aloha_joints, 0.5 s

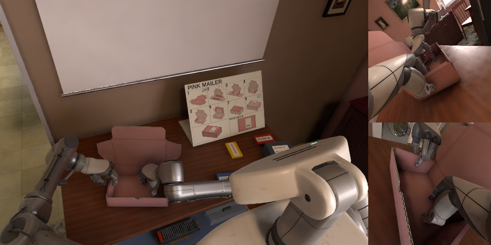R joints 42 13 -67 98 10 -76 58, 563 111 779, 3 1 -100, 90 43 3, 25, tips 14 22 133, 16 80 135, 6 47 80, -11 44 71. L joints 45 49 -43 73 118 -81 -88, 609 251 805, -6 -28 -96, 26 92 -29, 1, tips 17 -38 133, 18 -59 132, 6 -52 68, -11 -47 60. Torso joints 711. Base. Camera -63 258 1745, 67 -30 -68, -36 -93 6
[0.786, 0.852, -0.748, 1.277, 2.068, -1.411, -1.528, 0.01, 0.017, -0.038, 0.133, 0.018, -0.059, 0.132, 0.006, -0.052, 0.068, -0.011, -0.047, 0.060, 0.726, 0.223, -1.176, 1.717, 0.182, -1.328, 1.017, 0.24, 0.014, 0.022, 0.133, 0.016, 0.080, 0.135, 0.006, 0.047, 0.080, -0.011, 0.044, 0.071, 0.711, 0.000, 0.000, 0.000]

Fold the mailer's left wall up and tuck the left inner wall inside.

[0.782, 0.835, -0.778, 1.273, 2.025, -1.389, -1.511, 0.00, 0.019, -0.067, 0.121, 0.021, -0.044, 0.125, 0.007, -0.049, 0.069, -0.011, -0.047, 0.060, 0.713, 0.225, -1.187, 1.702, 0.162, -1.302, 1.023, 0.33, 0.012, 0.014, 0.135, 0.016, 0.080, 0.135, 0.006, 0.047, 0.080, -0.011, 0.043, 0.070, 0.708, 0.000, 0.000, 0.000]
